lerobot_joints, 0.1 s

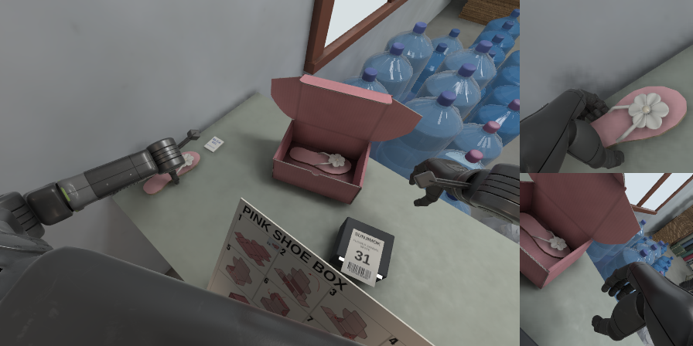R joints 79 66 -100 122 37 -56 70, 440 -249 163, 4 1 -100, 100 9 4, 41, tips 15 19 124, 21 74 125, 4 75 125, -13 75 122, -27 77 109. L joints 15 55 -40 102 15 -89 107, 383 429 15, 1 0 -100, -35 -94 0, 66, tips 15 -7 125, 21 -87 126, 4 -89 125, -13 -89 122, -27 -91 109. Torso joints 367. Base. Head 17 56. Camera 60 20 667, 53 16 -83, 29 -96 0
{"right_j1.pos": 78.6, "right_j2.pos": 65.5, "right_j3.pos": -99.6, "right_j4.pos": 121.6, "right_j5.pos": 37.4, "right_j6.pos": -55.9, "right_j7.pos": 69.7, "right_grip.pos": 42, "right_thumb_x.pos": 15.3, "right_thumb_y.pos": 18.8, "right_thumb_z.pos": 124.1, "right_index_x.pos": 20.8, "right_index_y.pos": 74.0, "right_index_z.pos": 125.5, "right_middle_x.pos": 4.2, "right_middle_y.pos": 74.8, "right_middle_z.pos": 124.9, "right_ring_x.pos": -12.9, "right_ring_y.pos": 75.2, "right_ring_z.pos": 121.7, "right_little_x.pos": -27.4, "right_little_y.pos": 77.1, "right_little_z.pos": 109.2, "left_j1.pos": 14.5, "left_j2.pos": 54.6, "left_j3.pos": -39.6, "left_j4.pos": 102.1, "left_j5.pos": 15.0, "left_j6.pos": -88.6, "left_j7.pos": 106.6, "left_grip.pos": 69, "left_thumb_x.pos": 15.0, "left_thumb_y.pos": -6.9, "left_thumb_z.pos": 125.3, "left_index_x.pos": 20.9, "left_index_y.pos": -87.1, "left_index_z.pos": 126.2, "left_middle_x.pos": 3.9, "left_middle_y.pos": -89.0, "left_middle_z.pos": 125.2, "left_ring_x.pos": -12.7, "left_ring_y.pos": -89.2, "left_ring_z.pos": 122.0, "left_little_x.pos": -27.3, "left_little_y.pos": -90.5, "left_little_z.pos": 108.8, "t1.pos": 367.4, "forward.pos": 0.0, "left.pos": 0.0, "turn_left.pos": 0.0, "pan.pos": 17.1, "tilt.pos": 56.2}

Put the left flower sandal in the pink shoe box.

{"right_j1.pos": 78.6, "right_j2.pos": 65.5, "right_j3.pos": -99.6, "right_j4.pos": 121.6, "right_j5.pos": 37.4, "right_j6.pos": -55.9, "right_j7.pos": 69.7, "right_grip.pos": 42, "right_thumb_x.pos": 15.4, "right_thumb_y.pos": 18.9, "right_thumb_z.pos": 124.0, "right_index_x.pos": 20.9, "right_index_y.pos": 74.0, "right_index_z.pos": 125.4, "right_middle_x.pos": 4.2, "right_middle_y.pos": 74.0, "right_middle_z.pos": 125.0, "right_ring_x.pos": -12.4, "right_ring_y.pos": 74.8, "right_ring_z.pos": 121.3, "right_little_x.pos": -27.7, "right_little_y.pos": 77.1, "right_little_z.pos": 109.1, "left_j1.pos": 14.5, "left_j2.pos": 54.5, "left_j3.pos": -39.7, "left_j4.pos": 101.8, "left_j5.pos": 14.7, "left_j6.pos": -88.5, "left_j7.pos": 106.6, "left_grip.pos": 37, "left_thumb_x.pos": 17.0, "left_thumb_y.pos": -37.4, "left_thumb_z.pos": 120.2, "left_index_x.pos": 20.9, "left_index_y.pos": -72.0, "left_index_z.pos": 124.6, "left_middle_x.pos": 3.9, "left_middle_y.pos": -78.9, "left_middle_z.pos": 124.1, "left_ring_x.pos": -12.7, "left_ring_y.pos": -83.8, "left_ring_z.pos": 122.0, "left_little_x.pos": -27.3, "left_little_y.pos": -86.1, "left_little_z.pos": 109.2, "t1.pos": 367.3, "forward.pos": 0.1, "left.pos": 0.0, "turn_left.pos": 0.0, "pan.pos": 17.1, "tilt.pos": 56.1}
